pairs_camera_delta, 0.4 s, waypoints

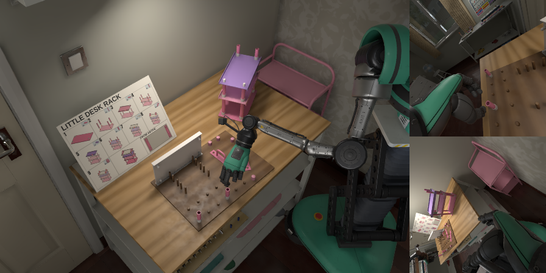R 783 -253 1437, -86 46 -23, -25 2 97, 96, tips 15 -12 123, 21 106 124, 4 106 125, -13 107 122, -28 104 102. L 88 150 1258, -5 74 67, 48 -57 66, 29, tips 15 -25 124, 24 -69 125, 7 -69 125, -10 -41 66, -21 -39 59. Base. Camera 1152, -1 -68 -74

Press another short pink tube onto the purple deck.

R: position x=+0 y=+0 z=+0 thumb thumb_x=+0 thumb_y=+0 thumb_z=+0 | L: position x=-2 y=+24 z=+15 rotation rx=+2.0 ry=-2.3 rz=-4.0 grip=+1 thumb thumb_x=+0 thumb_y=+0 thumb_z=+0 ring ring_x=+0 ring_y=+0 ring_z=-1 little little_x=+0 little_y=+0 little_z=+0 | base forward=+0 left=+0 turn_left=+0.0
